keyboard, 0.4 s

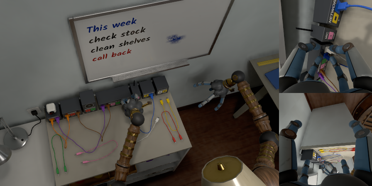R 532 1660 870, -50 86 -6, -52 -36 -77, 195, tips 0 -110 179, 109 0 179, 0 109 179, -109 0 179. L 11 1660 822, -14 67 73, 93 35 -14, 44, tips 0 31 179, 37 -1 181, 0 -33 180, -34 1 179. Base. Camera 1755, 4 88 47, 100 -4 0

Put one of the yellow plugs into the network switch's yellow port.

L> d70 r13 s5 i1 e5 j4 x1 index -4 1 -1 ring 1 0 0
